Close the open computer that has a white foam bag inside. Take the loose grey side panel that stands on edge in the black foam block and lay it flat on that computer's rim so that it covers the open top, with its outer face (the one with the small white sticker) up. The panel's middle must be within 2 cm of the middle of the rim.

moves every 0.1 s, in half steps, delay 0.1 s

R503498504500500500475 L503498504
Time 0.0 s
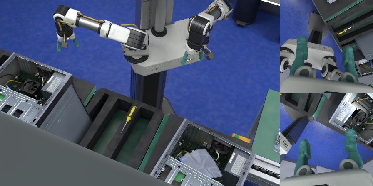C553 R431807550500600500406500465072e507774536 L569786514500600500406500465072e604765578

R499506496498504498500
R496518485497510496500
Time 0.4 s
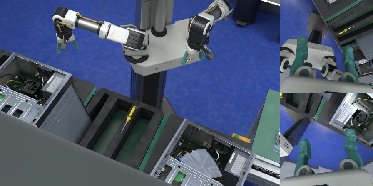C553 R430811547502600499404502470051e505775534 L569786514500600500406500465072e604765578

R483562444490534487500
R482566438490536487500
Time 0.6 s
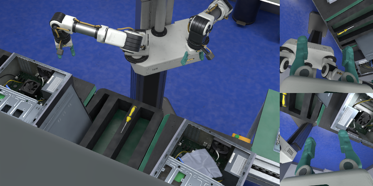C553 R428817542506600496402505481047e502778532 L569786514500600500406500465072e604765578

R482570436488536488500
R480570436488538488500
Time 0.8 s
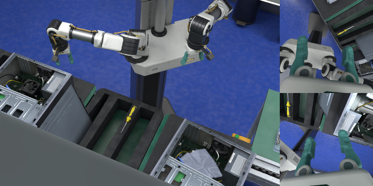C553 R426823536510599492401509492047e499781530 L569786514500600500406500465072e605765578

R480570436488538486500
R480568436488538486500
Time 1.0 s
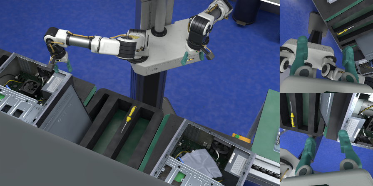C553 R424830530513598487401514504047e496784529 L569786514500600500406500465072e605765578

R480570434488538488500
R480570434488538488500
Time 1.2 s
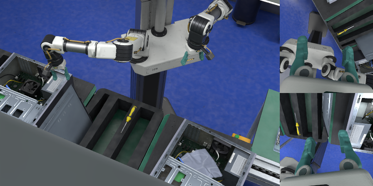C553 R422837523516597482403519516047e493787528 L569786514500600500406500465072e605765578

R480568436488536488500
R481564440488536488500
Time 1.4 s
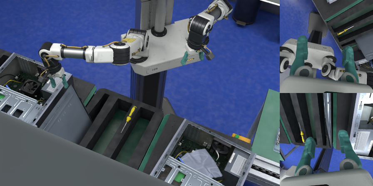C553 R420845516518595475407525529047e490791527 L569786514500600500406500465072e605765578

R484552450490530489500
R488540461491524493500
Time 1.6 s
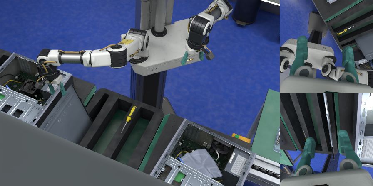C553 R418849512519594472411528535047e488794526 L569786514500600500406500465072e605765578

R492524477493516497500
R496510490
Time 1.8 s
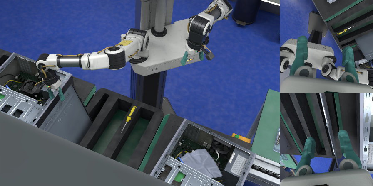C553 R417852509519593469413530540047e487795526 L569786514500600500406500465072e605765578

hold
hold
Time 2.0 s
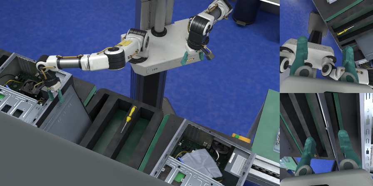C553 R417853508518593468414530540047e487795526 L569786514500600500406500465072e605765578

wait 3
R503496506
hold
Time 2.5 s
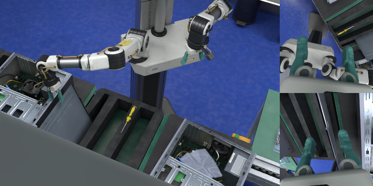C553 R417853508518593468414530540047e487795526 L569786514500600500406500465072e605765578

hold
hold
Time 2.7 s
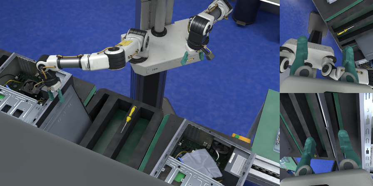C553 R417852509518593468414530540047e487795526 L569786514500600500406500465072e605765578

R504514497
R505532491
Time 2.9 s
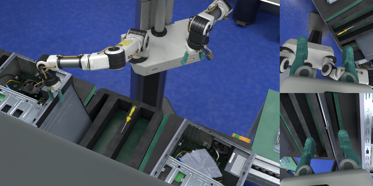C553 R417853508518593468414530540047e487795526 L569786514500600500406500465072e605765578

R509554482500498498500
R509562480
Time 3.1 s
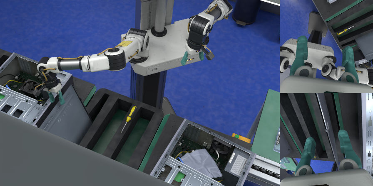C553 R418860506519593468414531540047e487797525 L569786514500600500406500465072e605765578

R511562480
R510554484
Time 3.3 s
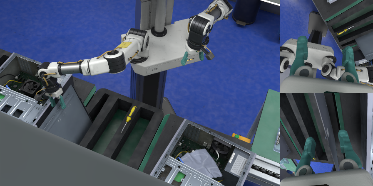C553 R419866504519593469414531540047e486800524 L569786514500600500406500465072e605765578

R508540489
R509528493
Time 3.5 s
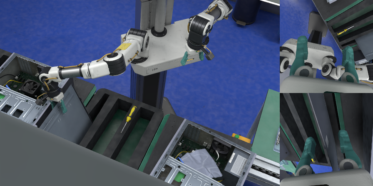C553 R420869503519593468414531540047e487802523 L569786514500600500406500465072e605765578

R505518495
R504512497
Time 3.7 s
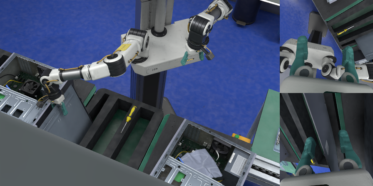C553 R420871502519593469414531540047e487803523 L569786514500600500406500465072e605765578

R502506500
hold
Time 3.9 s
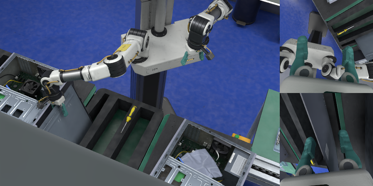C553 R420872502519593468414531540047e487804523 L569786514500600500406500465072e605765578

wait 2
R503498504500500500460
R503498504500500500460
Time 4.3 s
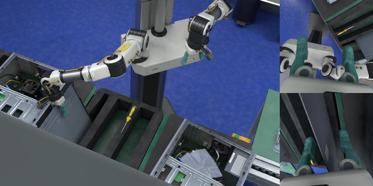C553 R420872502519593468414531540047e487804523 L569786514500600500406500465072e605765578

R502498502500500500460
R500496502500500500460
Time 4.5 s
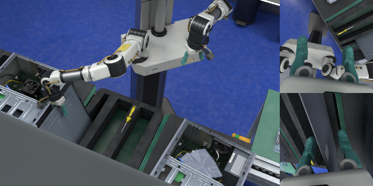C553 R420872502519593469414531540020e487804523 L569786514500600500406500465072e605765578

R500496502500500500480
hold
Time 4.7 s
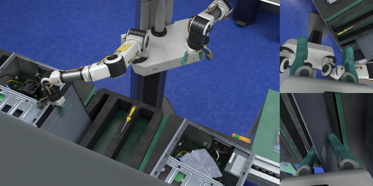C553 R420872502519593469414531540004e487804523 L569786514500600500406500465072e605765578

hold
hold
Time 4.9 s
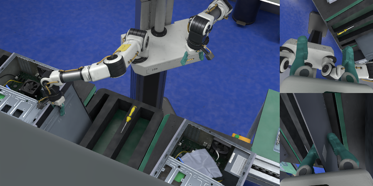C553 R420872502519593469414531540002e487804523 L569786514500600500406500465072e605765578

hold
hold
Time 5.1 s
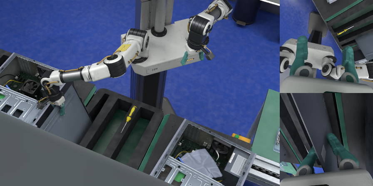C553 R420872502519593469414531540001e487804523 L569786514500600500406500465072e605765578

R503494504
R506486501500500502500
R508474501501500504500
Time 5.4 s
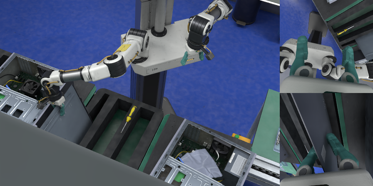C553 R421872501519593469413531540001e487803522 L569786514500600500406500465072e605765578

R512460500501500506500
R516446500501500508500
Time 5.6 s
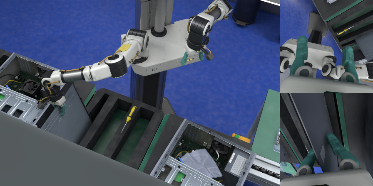C553 R422868501517594470413528540001e489802522 L569786514500600500406500465072e605765578

R520428497502500510500
R522420497504500510500
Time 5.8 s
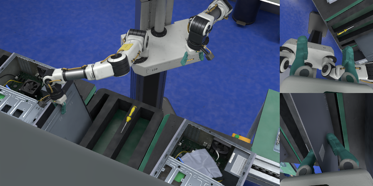C553 R424862500514595471412525540001e493799522 L569786514500600500406500465072e605765578

R523418494504502510500
R523422492502500510500
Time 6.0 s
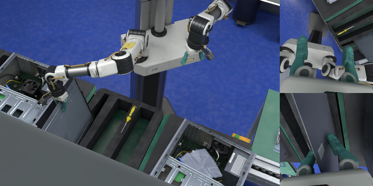C553 R426855500511596474411521541001e497796522 L569786514500600500406500465072e605765578

R525420490500500510500
R525420492502500510500
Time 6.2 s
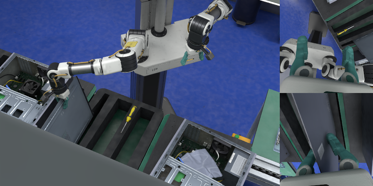C553 R427850499508596475411518541001e501793523 L569786514500600500406500465072e605765578

R527420492502500510500
R527422492500500510500
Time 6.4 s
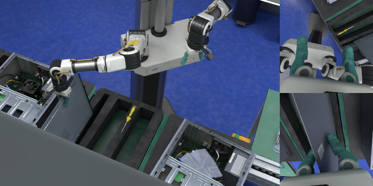C553 R429843498505597477410514542001e505790523 L569786514500600500406500465072e605765578

R527424492500500510500
R523430494502498510500e531490505
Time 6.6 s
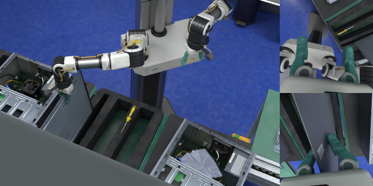C553 R432837497501597477410511542001e509788524 L569786514500600500406500465072e605765578

R521438495501498508500e525494504
R514454496499500506500e517494503
